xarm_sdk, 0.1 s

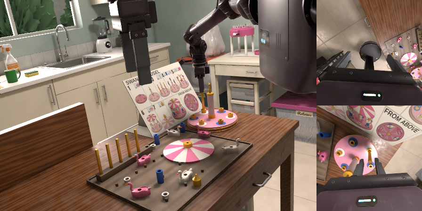R 174 -783 156, 0 0 -100, -25 -97 0, 32. L 444 159 478, 0 0 -100, 21 -98 0, 110. Base. Camera 423 702 586, -1 -95 -31, -99 6 -13
right.set_servo_cartesian([174.2, -782.6, 156.2, 179.7, 0.1, -14.2])
right.set_gripper_position(246)
left.set_servo_cartesian([444.1, 159.0, 477.8, -179.7, 0.1, 12.0])
left.set_gripper_position(850)
base.move(0.0, 0.0, 0.0)

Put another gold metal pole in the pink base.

right.set_servo_cartesian([185.5, -770.1, 185.0, 179.9, 0.3, -14.2])
left.set_servo_cartesian([444.0, 159.1, 477.9, -179.8, 0.1, 12.0])
base.move(0.1, 0.0, 0.0)
